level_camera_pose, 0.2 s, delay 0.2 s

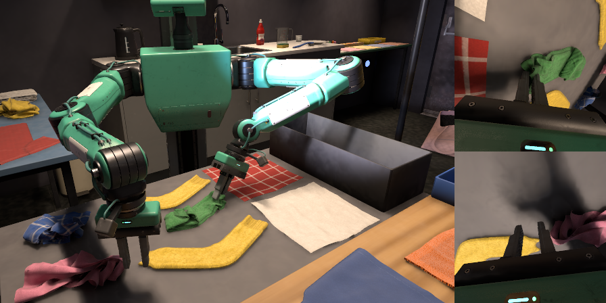R -188 459 527, 0 100 0, -100 0 -10, 26. L -36 511 855, -41 83 -39, -61 -56 -56, 6. Base. Camera 534, -1 40 92, 100 2 0
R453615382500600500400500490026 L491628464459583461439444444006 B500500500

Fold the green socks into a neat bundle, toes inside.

L491626464460584462439445443000
